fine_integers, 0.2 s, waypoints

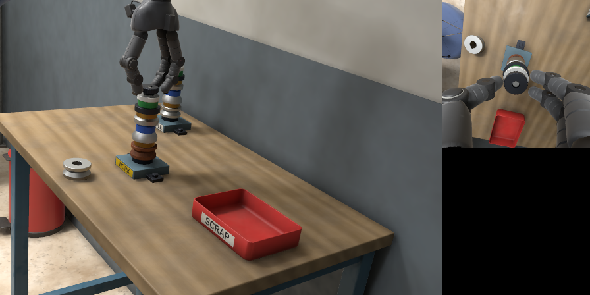R 742 163 201, 0 0 -100, 94 35 0, 43, tips 0 -34 177, 15 32 178, -15 32 178. Camera 303 -885 497, 49 80 -35, 87 -47 14
74188,16348,20133,17878,25782,-21,4344,0,-3372,17709,1517,3201,17796,-1517,3243,17785

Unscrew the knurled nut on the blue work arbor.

74164,16368,20152,18924,25038,-7,4374,0,-3294,17706,1517,3153,17790,-1517,3256,17830
